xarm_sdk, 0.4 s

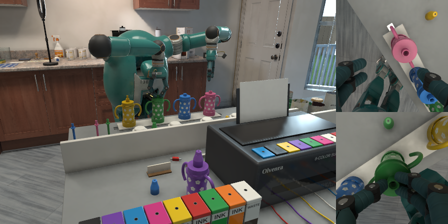R 297 -48 157, -1 0 -100, -69 -72 1, 9, tips 0 -14 145, 12 12 146, -12 12 146. L 343 266 223, 1 0 -100, 67 -74 1, 75, tips 0 47 145, 12 -46 147, -12 -45 147. Base. Camera 1288 -659 491, -78 53 -35, 56 83 0
right.set_servo_cartesian([297.4, -47.7, 156.9, 179.6, 0.1, -44.0])
right.set_gripper_position(58)
right.move_thumb(0.0, -14.0, 144.8)
right.move_index(11.5, 12.0, 145.8)
right.move_middle(-11.5, 11.5, 145.9)
left.set_servo_cartesian([342.5, 266.3, 222.6, 179.6, -0.2, 42.4])
left.set_gripper_position(506)
left.move_thumb(0.0, 46.6, 145.5)
left.move_index(11.5, -45.6, 146.5)
left.move_middle(-11.5, -45.4, 146.8)
base.move(0.0, 0.0, 0.0)

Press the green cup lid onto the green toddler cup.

right.set_servo_cartesian([297.4, -47.8, 152.8, 179.6, 0.1, -44.0])
right.set_gripper_position(0)
right.move_thumb(0.0, -5.0, 140.8)
right.move_index(11.5, 5.0, 143.3)
right.move_middle(-11.5, 4.6, 143.4)
left.set_servo_cartesian([342.3, 266.3, 222.1, 179.6, -0.2, 42.4])
left.set_gripper_position(510)
left.move_thumb(0.0, 47.5, 145.4)
left.move_index(11.5, -46.0, 146.5)
base.move(0.0, 0.1, 0.0)
